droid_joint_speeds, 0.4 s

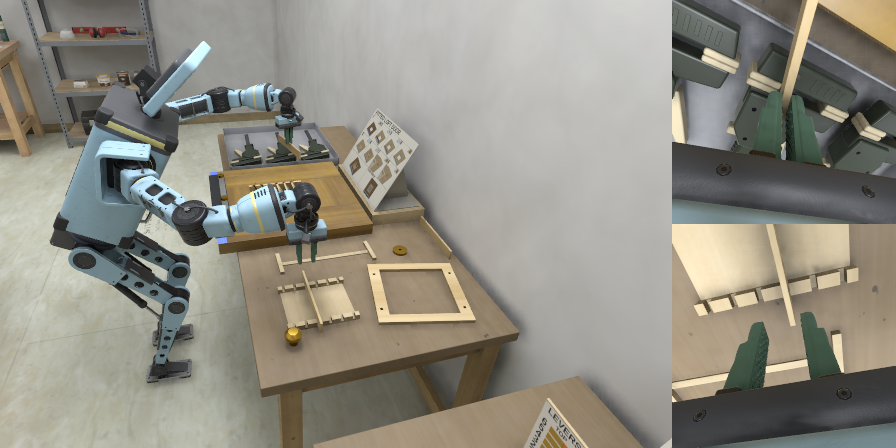R joints 110 62 -64 64 79 -102 89, 557 -560 915, 0 1 -100, -100 -2 0, 30. L joints 124 33 -87 55 90 -96 -53, 662 319 930, 0 -1 -100, -97 -25 0, 6. Torso joints 355. Base. Camera 339 -1577 1712, 24 80 -54, 96 -27 4

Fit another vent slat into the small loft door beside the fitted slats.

[-0.02, -0.13, 0.01, -0.77, -0.15, 0.19, -0.63, 0.73, 0.00, 0.00, 0.00, 0.00, 0.00, 0.00, 0.00, 1.00, 0.000, 0.000, 0.000, 0.000]
